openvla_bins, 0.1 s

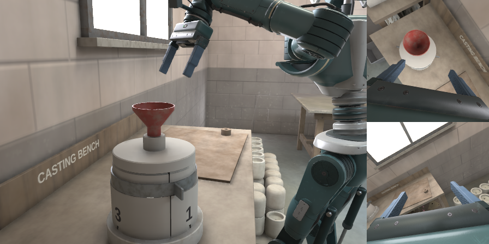R 698 -291 1450, -92 13 37, 37 -1 93, 110. L -20 -130 732, -40 92 -3, -52 -20 83, 110. Base. Camera 434, 1 -97 -23

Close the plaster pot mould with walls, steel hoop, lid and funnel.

128 128 128 128 128 128 255 133 124 136 128 128 128 255 128 128 128
